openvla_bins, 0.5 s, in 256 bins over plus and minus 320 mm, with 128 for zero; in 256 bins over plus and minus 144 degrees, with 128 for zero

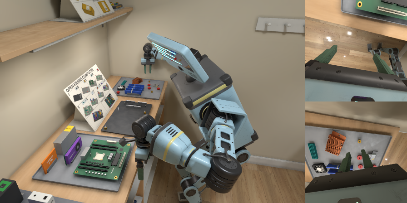R -42 -254 1816, -2 87 49, 99 -7 15, 32. L -34 272 894, -1 87 50, 21 -48 85, 110. Base. Camera 786, 2 -87 -50

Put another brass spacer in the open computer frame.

133 147 145 128 128 128 80 128 128 128 128 128 128 255 128 128 128
